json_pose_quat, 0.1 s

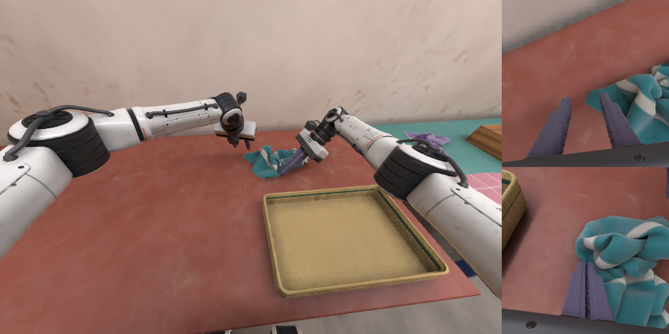R 609 -130 818, -14 59 -79, 97 23 0, 2. L 692 37 883, 53 -10 -84, -20 -98 -1, 44. Base. Head 0 45. Camera 151 0 1297, 71 0 -71, 0 -100 0
{"right": {"position": [0.609, -0.130, 0.818], "rotation": [0.251, -0.586, -0.744, -0.200], "gripper": 0.002}, "left": {"position": [0.692, 0.037, 0.883], "rotation": [0.022, 0.955, -0.099, 0.278], "gripper": 0.044}, "base": [0.000, 0.000, 0.000], "head": [0.002, 0.785]}

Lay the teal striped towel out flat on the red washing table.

{"right": {"position": [0.609, -0.131, 0.815], "rotation": [0.250, -0.587, -0.744, -0.198], "gripper": 0.000}, "left": {"position": [0.709, 0.019, 0.872], "rotation": [0.021, 0.948, -0.077, 0.308]}}
